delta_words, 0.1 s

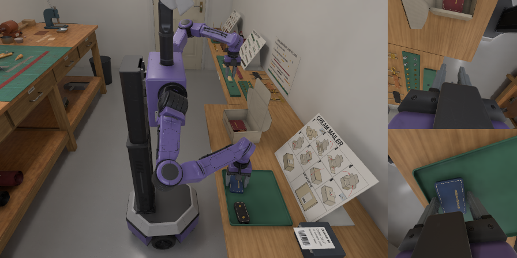R 231 823 708, 1 100 1, 100 -1 -7, 71. L 252 594 1369, 0 100 0, -99 0 -11, 31. Base. Camera 841, 3 60 80, 100 -5 0

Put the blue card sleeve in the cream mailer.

R left 1 close 21 L right 0 B500500500
